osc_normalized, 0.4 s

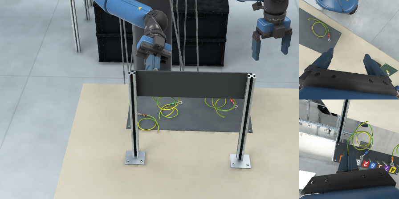R 508 -195 1059, 92 -35 -17, 25 87 -42, 5. L 423 236 982, 7 1 -100, 0 100 1, 94. Camera 1591 -523 1935, -73 21 -65, 30 95 -2

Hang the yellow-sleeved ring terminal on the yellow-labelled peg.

[0.194, 0.554, 0.001, 0.018, -0.001, -0.002, 1.00, 0.000, 0.000, 0.000, 0.000, 0.000, 0.000, -1.00]
